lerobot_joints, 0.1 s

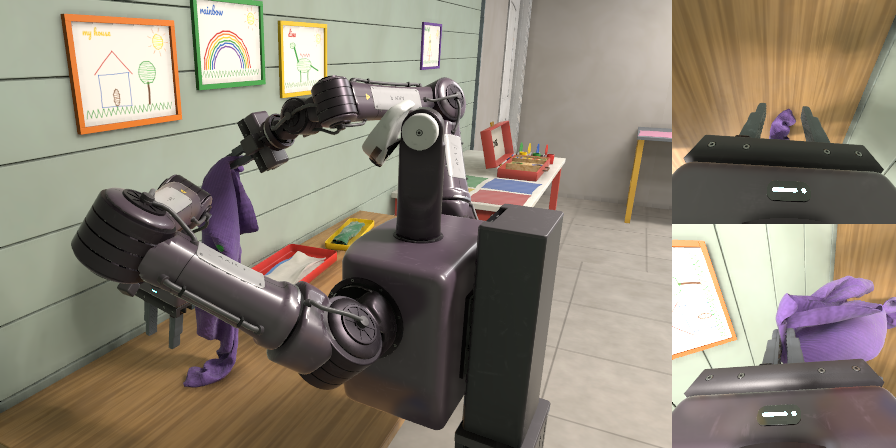R joints 163 26 -108 110 -75 7 82, 506 -75 1261, 87 0 -50, -50 0 -87, 8. L joints 134 37 -119 109 -74 23 69, 490 164 972, 18 -1 -98, 98 0 18, 50. Torso joints 611. Base. Camera -260 780 1486, 49 -82 -31, -86 -52 0
{"right_j1.pos": 163.2, "right_j2.pos": 26.5, "right_j3.pos": -108.1, "right_j4.pos": 109.6, "right_j5.pos": -74.8, "right_j6.pos": 6.8, "right_j7.pos": 82.0, "right_grip.pos": 7, "left_j1.pos": 134.4, "left_j2.pos": 36.9, "left_j3.pos": -119.5, "left_j4.pos": 109.2, "left_j5.pos": -73.7, "left_j6.pos": 22.8, "left_j7.pos": 68.8, "left_grip.pos": 46, "t1.pos": 611.1, "forward.pos": 0.0, "left.pos": 0.0, "turn_left.pos": 0.0}

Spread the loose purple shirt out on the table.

{"right_j1.pos": 163.6, "right_j2.pos": 27.2, "right_j3.pos": -106.4, "right_j4.pos": 109.9, "right_j5.pos": -76.0, "right_j6.pos": 3.7, "right_j7.pos": 81.7, "right_grip.pos": 7, "left_j1.pos": 134.4, "left_j2.pos": 36.9, "left_j3.pos": -119.5, "left_j4.pos": 109.1, "left_j5.pos": -73.6, "left_j6.pos": 22.8, "left_j7.pos": 68.8, "left_grip.pos": 46, "t1.pos": 611.0, "forward.pos": 0.0, "left.pos": -0.1, "turn_left.pos": 0.0}
